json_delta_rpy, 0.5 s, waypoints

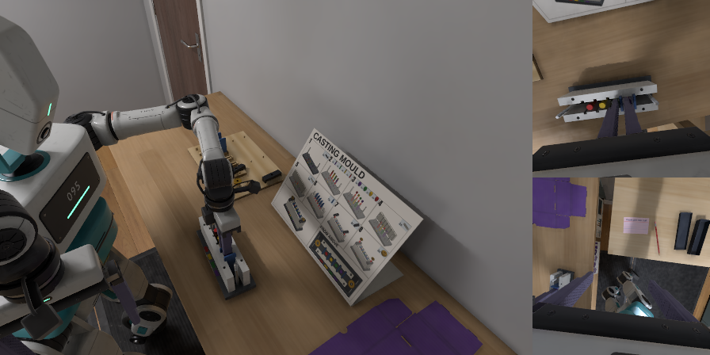R 320 -300 313, 0 0 -100, -82 -57 0, 128. L 461 36 97, -1 -1 -100, 50 -87 1, 13. Base. Camera 599 -490 822, -4 74 -67, 100 6 0

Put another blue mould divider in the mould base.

{"right": {"position": {"x": -0.1, "y": 0.1, "z": -0.1}, "rotation": {"roll": -0.1, "pitch": 0.0, "yaw": 0.0}}, "left": {"position": {"x": -8.6, "y": 50.1, "z": 27.0}, "rotation": {"roll": -0.1, "pitch": 0.1, "yaw": 0.0}}, "base": {"forward": 0.1, "left": 0.0, "turn_left": 0.0}}
